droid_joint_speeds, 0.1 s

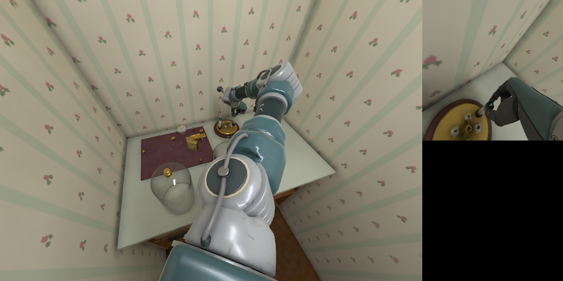R joints 66 103 -110 66 66 -50 113, 142 -823 123, 9 -10 -99, -57 -82 3, 6, tips 15 32 125, 15 61 126, 7 45 62, -10 42 56, -22 42 51. Torso joints 819. Base. Head -73 49. Camera 74 -82 698, 20 -63 -75, -95 -30 0

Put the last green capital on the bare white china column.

[-0.02, -0.04, -0.06, -0.01, 0.01, 0.05, 0.06, 1.00, 0.000, 0.000, 0.000, 0.000, 0.000, 0.000, 0.000, 0.000, 0.000, 0.000, 0.000, 0.000, 0.000, 0.000, 0.000, 0.000, 0.000, 0.000, 0.00, 0.00, 0.00]
